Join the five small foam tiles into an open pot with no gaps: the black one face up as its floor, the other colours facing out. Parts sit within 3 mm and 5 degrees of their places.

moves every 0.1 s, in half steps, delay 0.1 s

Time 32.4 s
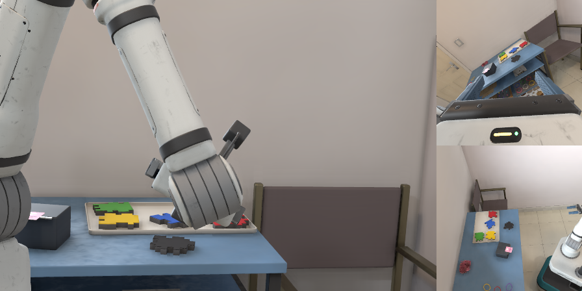C510 R492565507491522597590543498110e450478478

hold
B502500497
B508500488
B517500474
B526499458
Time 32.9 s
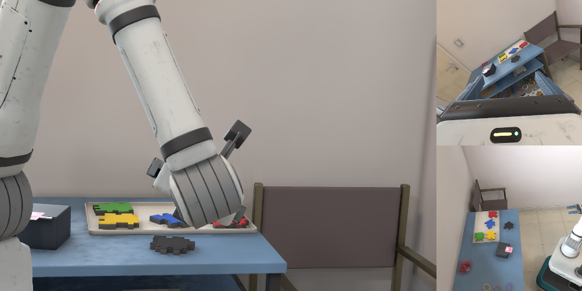C510 R494565508493522597590543497110e451478480

B534499442
R500500500 B541498427
R500500498 B548497412
B552497401
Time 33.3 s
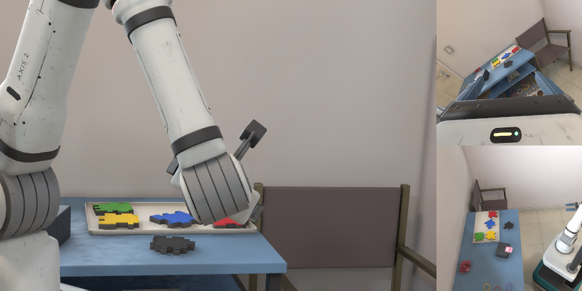C510 R505565511505522597589543486110e459478489

B555497391
R500500500500502500500 B557495382
B558494375
B556494373
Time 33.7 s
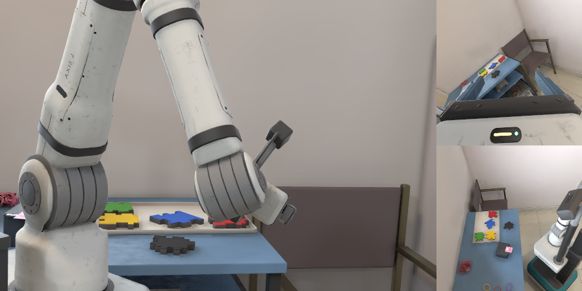C510 R518565513522522595585543470110e467478498

B554492376
B552490386
B545492397
B537492412
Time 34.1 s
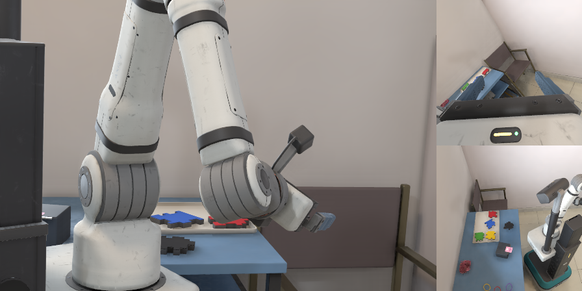C510 R532565507545523586575544450110e479478505

B533488438
B523491461
B514492478
R494498501500498500500
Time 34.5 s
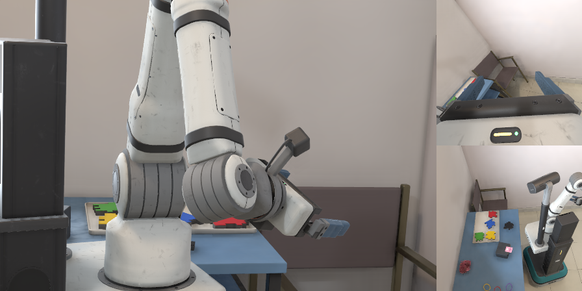C510 R536565501560522577565543437110e485478508

R507502497
hold
R497498503
hold
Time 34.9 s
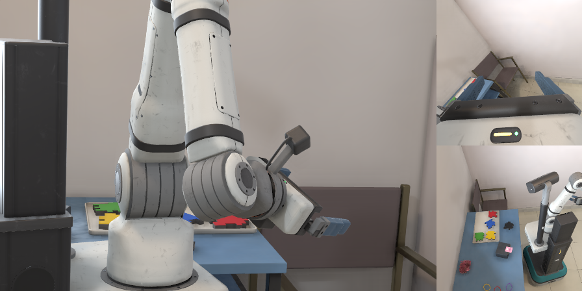C510 R537565501559523578565543438110e486478508

hold
hold
hold
B500500500
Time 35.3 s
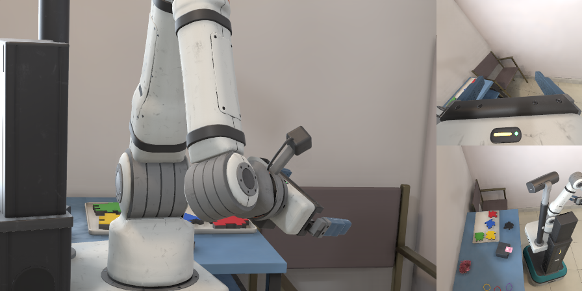C510 R537565501559523578565544438110e486478509

R499498504498496498500
R502496511497492497500
R500494520493484494500
R500494535490474492500
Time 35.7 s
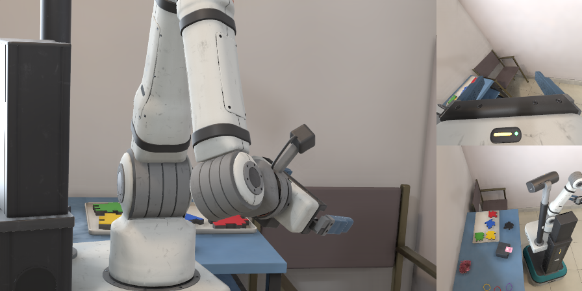C510 R537564503555523580570540441110e487477510

R504496554487464487500
R507498571483458484500
R507502590482452482500
R510508605482450480500
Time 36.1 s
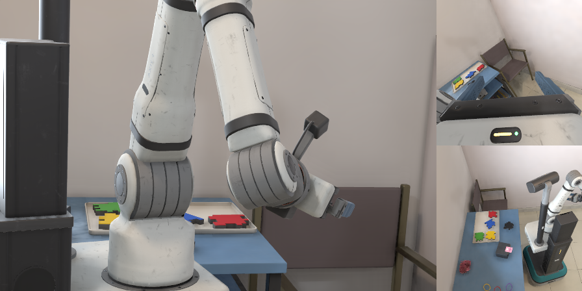C510 R538564515537527589585528456110e490476514

R509516617482450480500
R508522623482450482500
R505526628482452482500
R501530627482454482500
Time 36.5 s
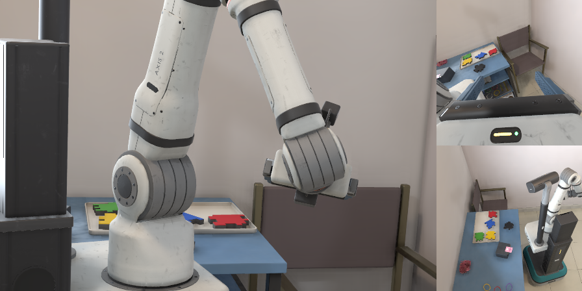C510 R539568539507536593599512488110e494474524

R495534626483458482500
R489536623485460484500
R486536620485460484500
R480536617485462484500
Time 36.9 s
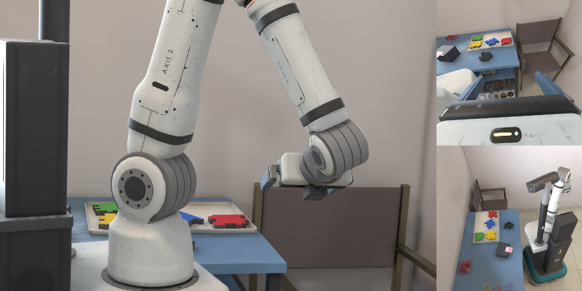C510 R537575565484547587598500518110e495473534

R473538613485462484500
R468540608485464484500
R463540602487464485500
R458540599487464485500
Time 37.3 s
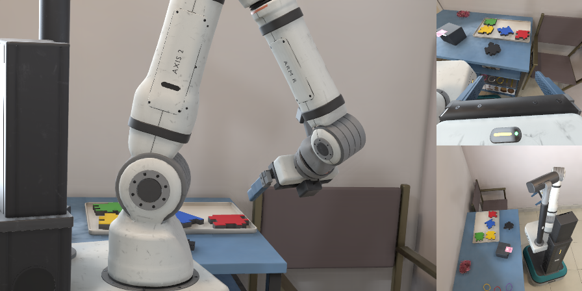C510 R531583588468558574589492545110e496473543

R452542596487464487500
R446542595485464486500
R439542591485464484500
R436542586485462484500
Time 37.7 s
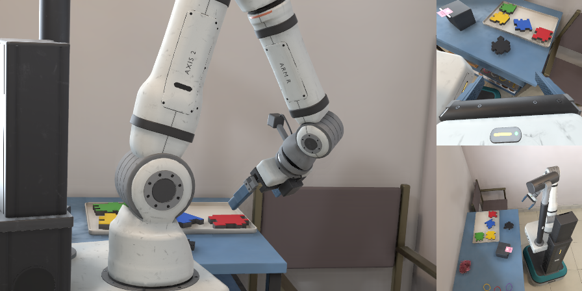C510 R518592610455571555570490570110e498474555

R432542583485462484500
R429544583485460484500
R423546579483456482500
R420546575483454482500
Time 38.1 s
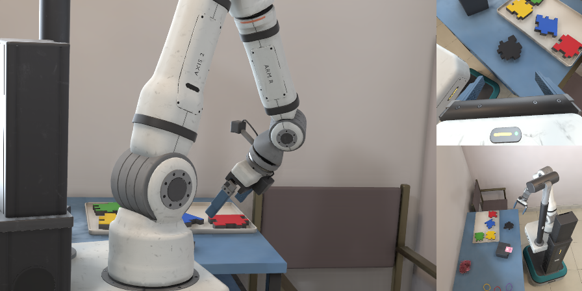C510 R503601626451581532545492589110e498476569

R423546569483456484500
R427544562485460484500
R439540552489468485500
R450532540492476488500
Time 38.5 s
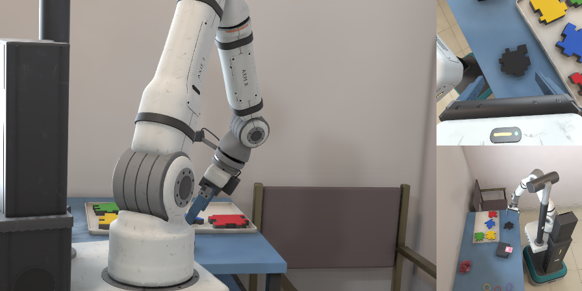C510 R489610637454588511519498598110e495480582

R468524526495484493500
R481516514498492498500
R490508506500496500500
hold
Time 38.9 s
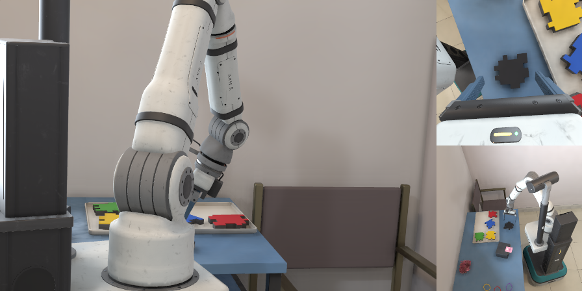C510 R483614642458591504509500600110e492484590

hold
hold
R500506502
R499514504
R497528505
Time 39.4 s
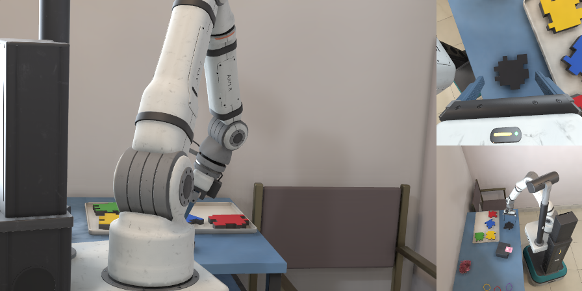C510 R483615642458590504508500600110e492485592

R497538505
R495544505
R497542505
R498534502500498498500
